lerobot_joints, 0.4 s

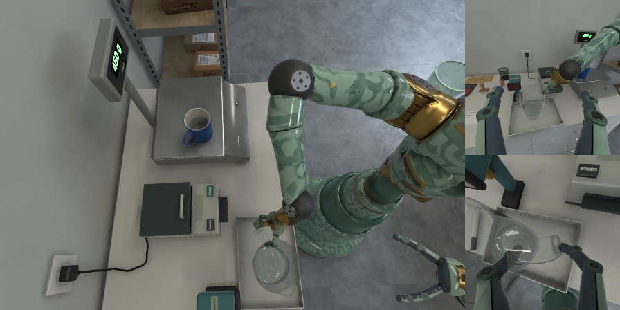R joints -57 133 37 116 -119 49 19, 434 -213 1003, 47 -9 -88, -46 -88 -15, 40, tips 0 -28 96, 0 23 96. L joints 36 17 -16 144 -126 78 -82, 336 -3 1207, 53 -83 -18, -85 -53 -2, 83, tips 0 50 96, 0 -49 97. Torso joints 451. Camera 508 -217 1693, -25 -28 -93, -68 73 -4
{"right_j1.pos": -57.1, "right_j2.pos": 133.0, "right_j3.pos": 36.6, "right_j4.pos": 115.7, "right_j5.pos": -118.7, "right_j6.pos": 49.1, "right_j7.pos": 19.1, "right_grip.pos": 48, "right_thumb_x.pos": 0.0, "right_thumb_y.pos": -27.7, "right_thumb_z.pos": 96.1, "right_index_x.pos": 0.0, "right_index_y.pos": 23.1, "right_index_z.pos": 95.9, "left_j1.pos": 35.7, "left_j2.pos": 17.1, "left_j3.pos": -16.3, "left_j4.pos": 144.5, "left_j5.pos": -126.4, "left_j6.pos": 78.1, "left_j7.pos": -82.5, "left_grip.pos": 100, "left_thumb_x.pos": 0.0, "left_thumb_y.pos": 49.7, "left_thumb_z.pos": 96.4, "left_index_x.pos": 0.0, "left_index_y.pos": -49.4, "left_index_z.pos": 96.7, "t1.pos": 451.0}

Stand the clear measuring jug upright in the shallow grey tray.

{"right_j1.pos": -60.0, "right_j2.pos": 133.3, "right_j3.pos": 36.8, "right_j4.pos": 114.9, "right_j5.pos": -122.3, "right_j6.pos": 47.8, "right_j7.pos": 21.7, "right_grip.pos": 30, "right_thumb_x.pos": 0.0, "right_thumb_y.pos": 4.4, "right_thumb_z.pos": 84.9, "right_index_x.pos": 0.0, "right_index_y.pos": -17.8, "right_index_z.pos": 66.5, "left_j1.pos": 35.6, "left_j2.pos": 17.1, "left_j3.pos": -16.2, "left_j4.pos": 144.5, "left_j5.pos": -126.4, "left_j6.pos": 78.1, "left_j7.pos": -82.5, "left_grip.pos": 100, "left_thumb_x.pos": 0.0, "left_thumb_y.pos": 49.7, "left_thumb_z.pos": 96.4, "left_index_x.pos": 0.0, "left_index_y.pos": -49.4, "left_index_z.pos": 96.7, "t1.pos": 451.2}
